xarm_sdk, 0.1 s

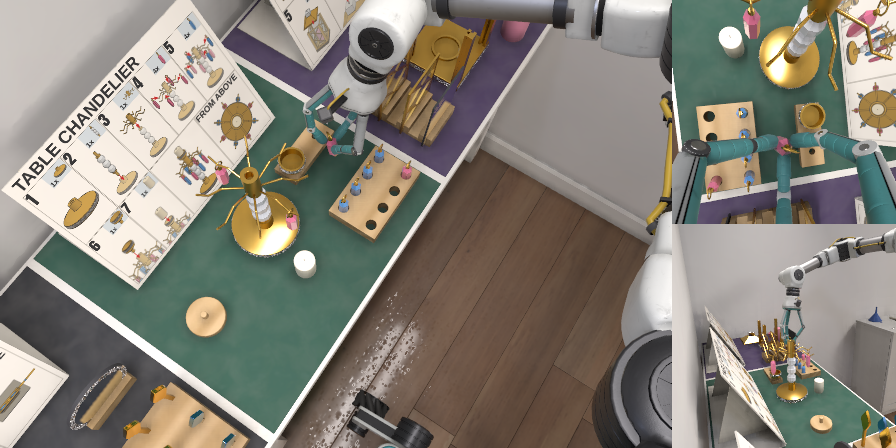R 490 -445 165, 18 17 -97, 80 -60 4, 13, tips 0 -13 199, 13 6 199, -10 6 199. Base. Camera 227 -51 1078, 19 -28 -94, -84 -54 -1
arm.set_servo_cartesian([490.1, -444.6, 165.5, 177.4, -14.0, 53.7])
arm.set_gripper_position(65)
arm.move_thumb(0.0, -13.3, 198.7)
arm.move_index(12.6, 6.5, 199.0)
arm.move_middle(-10.4, 5.8, 199.2)
base.move(0.0, 0.0, 0.0)

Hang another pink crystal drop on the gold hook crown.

arm.set_servo_cartesian([527.6, -425.9, 173.1, 176.6, -16.5, 71.9])
arm.set_gripper_position(1)
arm.move_thumb(0.0, -7.2, 196.9)
arm.move_index(3.9, 0.3, 195.9)
arm.move_middle(-0.8, 1.2, 195.3)
base.move(-0.1, 0.0, 0.0)
